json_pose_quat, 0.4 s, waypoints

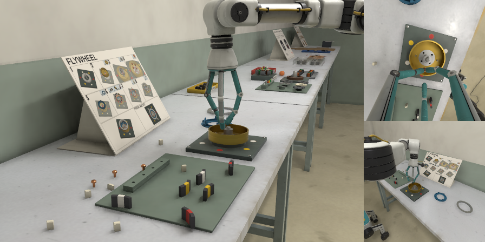R 516 -379 79, -5 -1 -100, -96 29 5, 26, tips 0 -7 200, 8 5 201, -36 21 199. Base. Camera 207 598 356, 39 -88 -26, -91 -41 0
{"arm": {"position": [0.516, -0.379, 0.079], "rotation": [0.025, 0.597, -0.802, -0.011], "gripper": 0.026, "thumb": [0.000, -0.007, 0.200], "index": [0.008, 0.005, 0.201], "middle": [-0.036, 0.021, 0.199]}, "base": [0.000, 0.000, 0.000]}

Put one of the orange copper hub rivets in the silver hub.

{"arm": {"position": [0.568, -0.394, 0.075], "rotation": [0.020, 0.361, -0.932, -0.013], "gripper": 0.011, "thumb": [0.000, -0.002, 0.198], "index": [0.004, -0.002, 0.198], "middle": [-0.037, 0.021, 0.199]}}
